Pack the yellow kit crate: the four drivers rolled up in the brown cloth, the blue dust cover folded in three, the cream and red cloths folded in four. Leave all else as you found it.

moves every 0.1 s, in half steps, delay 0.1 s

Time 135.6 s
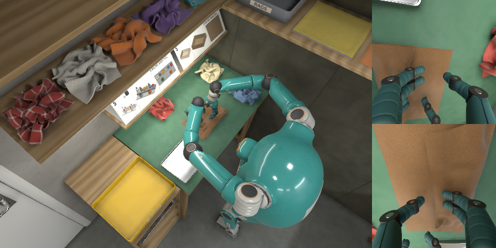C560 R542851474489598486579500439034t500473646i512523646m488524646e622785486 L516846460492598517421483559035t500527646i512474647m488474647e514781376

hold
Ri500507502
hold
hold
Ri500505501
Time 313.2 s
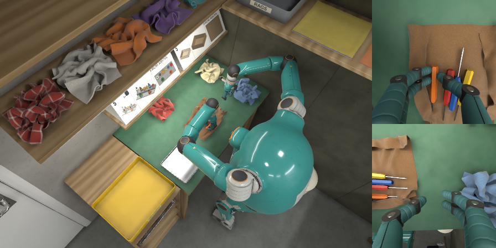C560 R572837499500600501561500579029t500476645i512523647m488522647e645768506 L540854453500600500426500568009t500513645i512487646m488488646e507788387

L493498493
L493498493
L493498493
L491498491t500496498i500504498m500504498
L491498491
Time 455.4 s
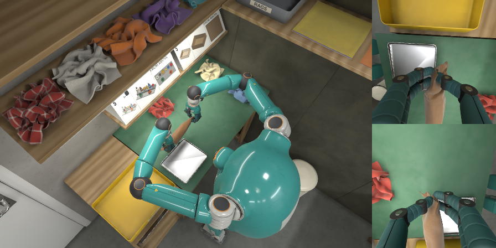C560 R516820448500600500579500439000t500491643i512507645m488509645e584772475 L479821400500600500421500561001t500510644i512492645m488491646e461763328

hold
hold
hold
hold
hold
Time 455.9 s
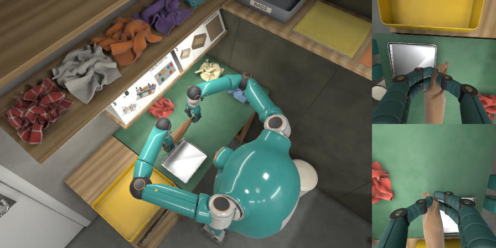C560 R516820448500600500579500439000t500491643i512507645m488509645e584772475 L479821400500600500421500561001t500510644i512492645m488491646e461763328

hold
hold
hold
hold
hold
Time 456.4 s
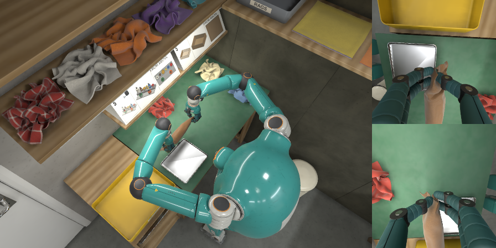C560 R516820448500600500579500439000t500491643i512507645m488509645e584772475 L479821400500600500421500561001t500510644i512492645m488491646e461763328

B496501500
B485502500
B472504500
B466505500
B470504500
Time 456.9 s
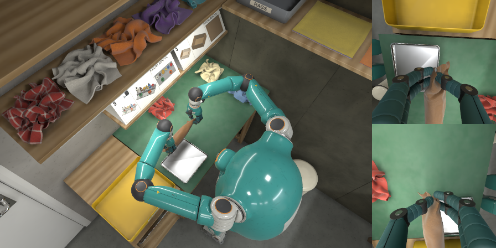C560 R519821444501600499579499439000t500491643i512507645m488509645e588772471 L483821397501600499421501561001t500510644i512492645m488491646e465763324

B485502500
B497501500
B503502500
B502504500
B500507500
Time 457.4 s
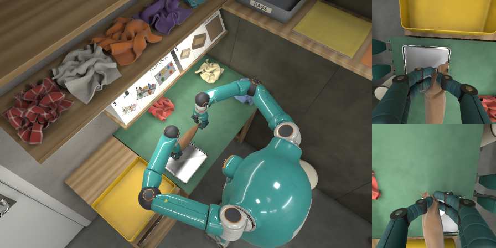C560 R525821438500600500579499439000t500491643i512507645m488509645e593772465 L488821390500600500421501561001t500510644i512492645m488491646e470764318

B499508500
B500509500
B500510500
B500510500
B500509500
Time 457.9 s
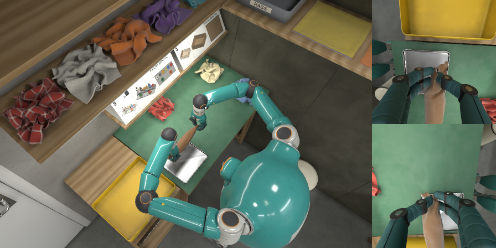C560 R522821434500600500579500439000t500491643i512507645m488509645e591772461 L486821387500600500421500561001t500510644i512492645m488491646e467763314

B500509500
B500508500
B500507500
B500505500
B500503500
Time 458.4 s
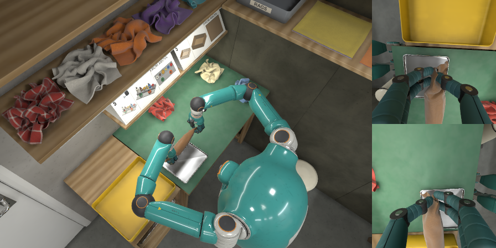C560 R519820430500600500579500439000t500491643i512507645m488509645e588772458 L483821383500600500421500561001t500510644i512492645m488491646e464763311

hold
hold
hold
B500501500
hold
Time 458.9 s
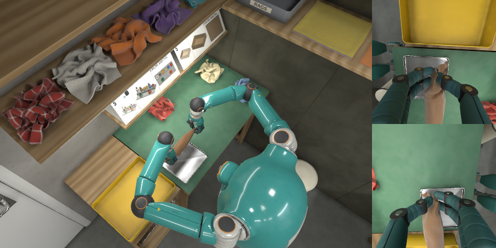C560 R519820430500600500579500439000t500491643i512507645m488509645e587772457 L483821382500600500421500561001t500510644i512492645m488491646e464763310

B500502500
B500503500
hold
B500503500
B500503500
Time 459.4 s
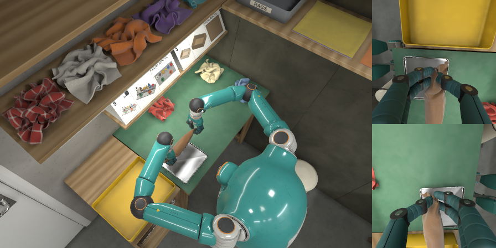C560 R518820429500600500579500439000t500491643i512507645m488509645e587772456 L482821381500600500421500561001t500510644i512492645m488491646e463763309

B500503500
B500503500
B500504500
B500504500
B500505500
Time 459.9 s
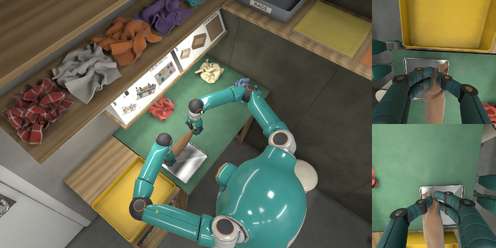C560 R517820427500600500579500439000t500491643i512507645m488509645e586772455 L481821380500600500421500561001t500510644i512492645m488491646e462763308

B500505500
B500505500
B500505500
B500505500
B500505500
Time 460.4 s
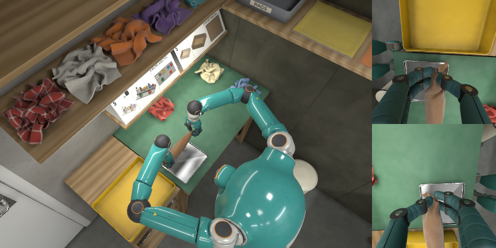C560 R516820425500600500579500439000t500491643i512507645m488509645e584772453 L479821378500600500421500561001t500510644i512492645m488491646e461763306

B500505500
B500505500
B500505500
B500505500
B500506500
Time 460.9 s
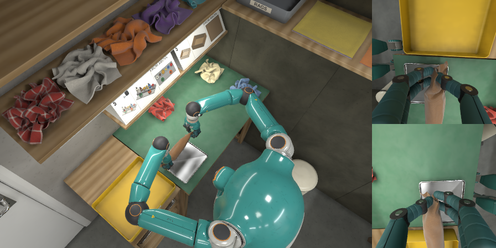C560 R514820423500600500579500439000t500491643i512507645m488509645e582772450 L478821376500600500421500561001t500510644i512492645m488491646e459763304

B500506500
B500505500
B500505500
B500505500
B500505500
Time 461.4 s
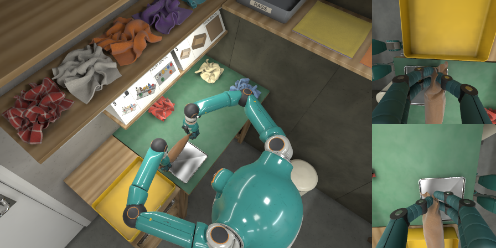C560 R512820421500600500579500439000t500491643i512507645m488509645e580772448 L476821373500600500421500561001t500510644i512492645m488491646e457763301

B500505500
B500505500
B500505500
B500504500
B500504500
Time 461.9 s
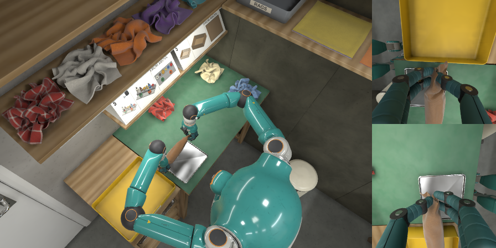C560 R511820418500600500579500439000t500491643i512507645m488509645e579772446 L474821371500600500421500561001t500510644i512492645m488491646e456763299

B500504500
B500504500
B500503500
B500503500
B500503500
